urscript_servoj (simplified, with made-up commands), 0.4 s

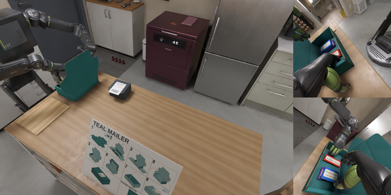R joints 79 29 -83 92 94 -51 -22, 490 16 991, 5 9 -99, 18 98 10, 64, tips 15 7 125, 21 86 126, 4 86 125, -12 87 122, -27 88 109. L joints 51 47 -59 89 90 -74 -58, 461 205 872, -1 12 -99, -1 99 12, 64, tips 15 -6 125, 21 -85 125, 4 -86 125, -13 -88 122, -28 -89 109. Torso joints 460. Base. Camera 1353 -509 1702, -32 63 -71, 88 47 3
right: servoj([1.3835, 0.5097, -1.4448, 1.6101, 1.6346, -0.8974, -0.3821])
right: rq_move(85)
right: set_thumb([0.015, 0.007, 0.125])
right: set_index([0.021, 0.086, 0.126])
right: set_middle([0.004, 0.086, 0.125])
right: set_ring([-0.012, 0.087, 0.122])
right: set_little([-0.027, 0.088, 0.109])
left: servoj([0.8974, 0.8185, -1.0257, 1.5557, 1.5735, -1.2860, -1.0078])
left: rq_move(85)
left: set_thumb([0.015, -0.006, 0.125])
left: set_index([0.021, -0.085, 0.125])
left: set_middle([0.004, -0.086, 0.125])
left: set_ring([-0.013, -0.088, 0.122])
left: set_little([-0.028, -0.089, 0.109])
set_torso([0.460])
set_base([0.000, 0.000, 0.0000])

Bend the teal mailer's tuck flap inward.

right: servoj([1.3915, 0.6423, -1.4245, 1.8948, 1.1331, -0.7520, 0.3456])
right: set_index([0.021, 0.087, 0.126])
right: set_little([-0.028, 0.089, 0.109])
left: servoj([0.8863, 0.8095, -1.0414, 1.5376, 1.5511, -1.2777, -1.0147])
left: rq_move(78)
left: set_index([0.021, -0.089, 0.125])
left: set_middle([0.004, -0.088, 0.126])
left: set_ring([-0.013, -0.087, 0.122])
set_base([0.000, 0.000, -0.0002])
